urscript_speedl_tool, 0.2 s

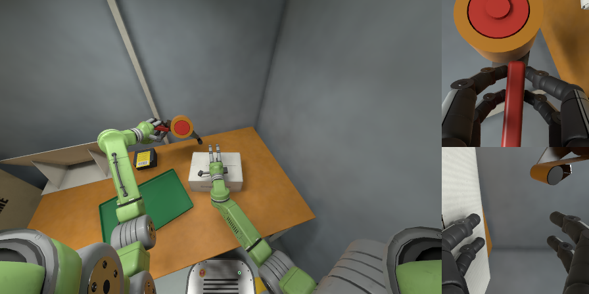R -36 614 507, -14 6 99, 0 -100 6, 89, tips 18 -53 146, 18 53 147, -18 53 147, -18 -53 147. L -286 474 551, 29 48 83, -22 88 -43, 15, tips 18 16 145, 18 -14 146, -18 -16 146, -18 15 145. Base. Head 0 48. Camera 807, 0 74 67, 100 0 0

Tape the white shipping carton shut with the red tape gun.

speedl(in_tool([0.000, 0.000, 0.000, 0.00, 0.00, 0.00]), a=5) # right
rq_move(70) # right
set_thumb([0.000, 0.000, 0.000]) # right
set_index([0.000, 0.000, 0.000]) # right
set_middle([0.000, 0.000, 0.000]) # right
set_ring([0.000, 0.000, 0.000]) # right
speedl(in_tool([0.012, -0.018, 0.014, 0.36, 0.12, 1.07]), a=5) # left
rq_move(254) # left
set_thumb([0.000, 0.000, 0.000]) # left
set_index([0.000, 0.000, 0.000]) # left
set_middle([0.000, 0.000, 0.000]) # left
set_ring([0.000, 0.000, 0.000]) # left
set_base([0.000, 0.000, 0.00])
set_head([0.00, 0.00])
